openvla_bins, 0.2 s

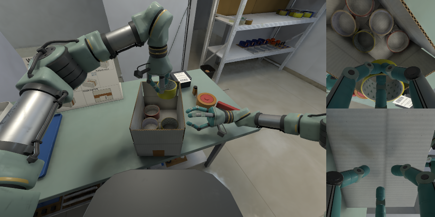R 121 38 586, -100 -1 1, 1 -96 -28, 44, tips 0 -30 147, 26 15 146, -26 15 147. L -12 -77 533, 2 68 73, -96 -18 20, 0, tips 0 8 145, 6 -3 144, -9 -4 145. Base. Head 0 46. Camera 551, 0 -69 -72

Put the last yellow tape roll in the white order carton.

128 128 128 128 128 128 79 128 128 128 128 128 128 128 128 128 131 143 147 128 128 128 9 128 127 128 127 128 128 129 129 127 128 128 128 128 128
